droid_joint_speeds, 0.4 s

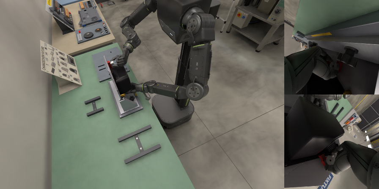R joints 49 29 -76 125 -12 -56 -38, 505 39 1176, 100 0 0, 0 95 -30, 14, tips 13 20 104, 12 57 105, 6 37 61, -8 34 54, -18 33 49. L joints 18 43 -66 100 -64 -23 -11, 504 110 960, 100 0 8, -4 87 50, 14, tips 12 -20 104, 13 -57 105, 6 -37 60, -8 -34 54, -18 -33 49. Torso joints 892. Base. Camera 522 691 1701, -13 -56 -82, -92 38 -11

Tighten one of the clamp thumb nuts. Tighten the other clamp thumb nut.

[-0.35, 0.01, 0.22, -0.05, -0.44, 0.37, 0.46, 1.00, 0.000, 0.012, -0.006, 0.004, -0.011, -0.005, 0.000, 0.000, -0.006, 0.000, 0.000, -0.003, 0.000, 0.000, -0.002, 0.34, 0.05, -0.41, 0.14, 0.83, -0.41, -0.97, 1.00, 0.000, -0.013, -0.006, 0.001, 0.008, -0.003, 0.000, 0.000, -0.008, -0.002, 0.000, -0.005, 0.002, 0.000, -0.002, 0.000, 0.000, 0.000, 0.000]
